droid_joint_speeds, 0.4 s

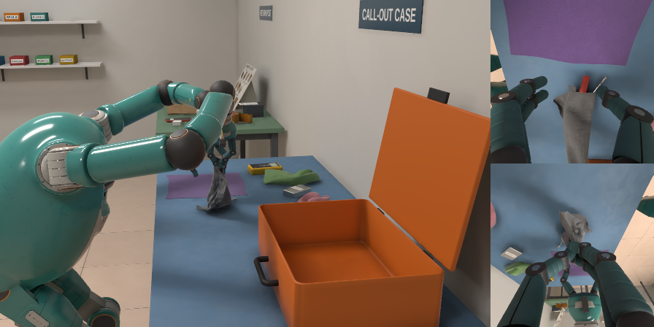R joints 122 58 -61 100 -70 85 73, 493 -25 984, 0 37 -93, -100 0 0, 0, tips 0 -3 146, 12 1 147, -12 6 148. L joints 126 70 -78 113 -74 90 71, 470 153 904, 0 0 -100, 100 1 0, 74, tips 0 46 145, 12 -45 147, -12 -45 147. Torso joints 343. Base. Camera 346 -1591 1419, 13 95 -27, 99 -14 -1

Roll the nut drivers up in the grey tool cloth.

[0.02, 0.03, 0.02, -0.02, 0.03, 0.04, -0.03, 1.00, 0.000, 0.000, 0.000, 0.000, 0.000, 0.000, 0.000, 0.000, 0.000, 0.00, 0.00, 0.00, 0.00, 0.00, 0.00, 0.00, 0.40, 0.000, 0.000, 0.000, 0.000, 0.000, 0.000, 0.000, 0.000, 0.000, 0.000, 0.000, 0.000, 0.000]
